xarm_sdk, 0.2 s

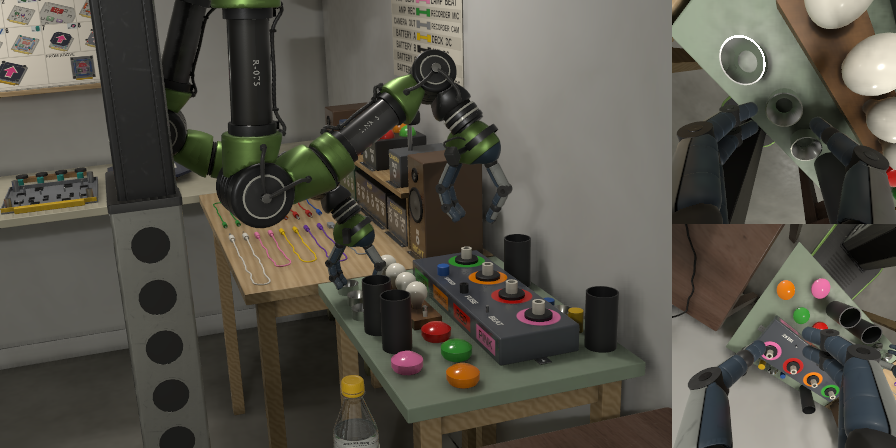R 408 -233 298, 0 0 -100, -70 71 0, 40, tips 0 -29 146, 12 28 147, -12 28 147. L 305 153 50, 0 0 -100, 74 -67 0, 57, tips 0 38 145, 12 -37 147, -12 -36 147. Base. Camera -149 -1471 713, 24 92 -30, 96 -27 -6
right.set_servo_cartesian([407.5, -232.7, 298.4, -179.9, 0.1, -135.2])
right.set_gripper_position(270)
right.move_thumb(0.0, -29.2, 145.6)
right.move_index(11.5, 27.9, 146.7)
right.move_middle(-11.5, 27.9, 146.7)
left.set_servo_cartesian([305.3, 152.5, 50.2, -179.9, 0.0, 48.2])
left.set_gripper_position(384)
left.move_thumb(0.0, 37.6, 145.2)
left.move_index(11.5, -36.6, 146.6)
left.move_middle(-11.5, -36.4, 146.8)
base.move(0.0, 0.0, 0.0)

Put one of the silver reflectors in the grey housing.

right.set_servo_cartesian([407.5, -232.7, 298.4, -179.8, 0.1, -135.2])
right.set_gripper_position(272)
right.move_thumb(0.0, -29.4, 145.6)
right.move_index(11.5, 28.3, 146.8)
right.move_middle(-11.5, 28.3, 146.8)
left.set_servo_cartesian([304.9, 152.9, 49.1, -179.9, 0.0, 48.2])
left.set_gripper_position(383)
left.move_thumb(0.0, 38.7, 145.4)
left.move_index(11.5, -36.9, 146.6)
left.move_middle(-11.5, -36.0, 146.9)
base.move(-0.1, 0.0, 0.0)
